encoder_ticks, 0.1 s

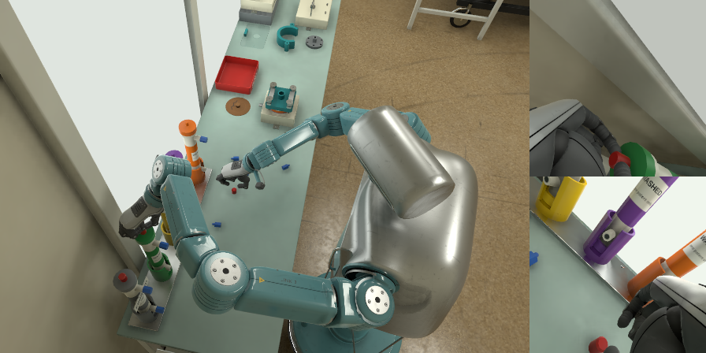R joints 56 33 -65 102 26 -72 53, 541 -125 34, -1 0 -100, 99 16 -1, 15, tips 17 26 106, 17 68 108, 7 44 74. L joints 119 24 -106 75 72 -98 101, 625 229 289, -2 5 -100, -58 -82 -3, 4, tips 18 -34 106, 18 -60 109, 6 -45 63. Torso joints 259. Base. Camera 194 563 1254, 18 -52 -83, -93 -36 3
2683,2426,1310,3212,2345,1230,2656,15,17,26,106,17,68,108,7,44,74,3403,2315,840,2903,2870,934,3196,4,18,-34,106,18,-60,109,6,-45,63,259,0,0,2048

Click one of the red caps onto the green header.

2685,2424,1311,3208,2347,1230,2654,15,17,27,106,17,68,108,7,44,74,3391,2314,836,2901,2870,942,3198,0,21,-58,90,24,-35,90,6,-44,63,258,0,0,2048
